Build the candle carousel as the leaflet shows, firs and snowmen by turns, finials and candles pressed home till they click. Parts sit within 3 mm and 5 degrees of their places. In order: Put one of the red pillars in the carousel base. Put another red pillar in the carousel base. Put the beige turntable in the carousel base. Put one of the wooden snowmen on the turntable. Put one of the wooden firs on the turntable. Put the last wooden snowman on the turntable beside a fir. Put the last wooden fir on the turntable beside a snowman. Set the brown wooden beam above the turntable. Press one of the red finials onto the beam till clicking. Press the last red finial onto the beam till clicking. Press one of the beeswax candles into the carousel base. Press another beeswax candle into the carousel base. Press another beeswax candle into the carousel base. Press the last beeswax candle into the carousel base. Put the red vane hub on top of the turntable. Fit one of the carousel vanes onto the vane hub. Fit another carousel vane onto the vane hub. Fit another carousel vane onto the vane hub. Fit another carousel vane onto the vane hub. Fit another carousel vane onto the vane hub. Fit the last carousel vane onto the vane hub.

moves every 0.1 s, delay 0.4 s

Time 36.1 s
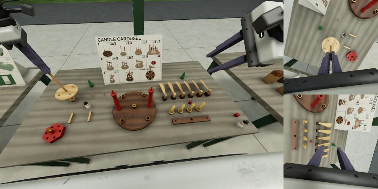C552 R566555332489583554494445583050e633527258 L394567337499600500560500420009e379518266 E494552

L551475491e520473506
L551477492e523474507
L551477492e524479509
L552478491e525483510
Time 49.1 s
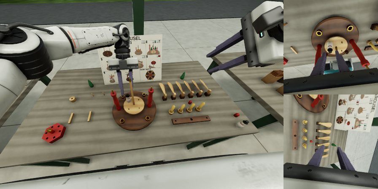C552 R566555332489583554494445583050e632527258 L480596327505587452599500510036e435526298 E494552

L450503531521509495500e452491479
L450505531521510496500e456495478
L450506531521510497500
L450507531521510498500
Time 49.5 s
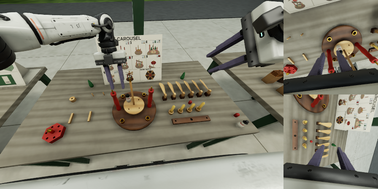C552 R566555332489583554494445583050e633527258 L466593335508595470600492502051e418519294 E494552

L450508530521510498500
L451509530521510498500
L453509529521508499500
L456511526520506500500
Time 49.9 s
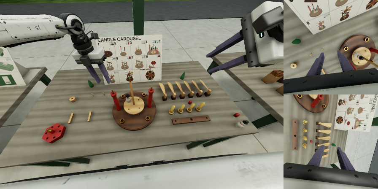C552 R566555332489583554494445583050e633527258 L443595349513599501598487484051e398518284 E494552

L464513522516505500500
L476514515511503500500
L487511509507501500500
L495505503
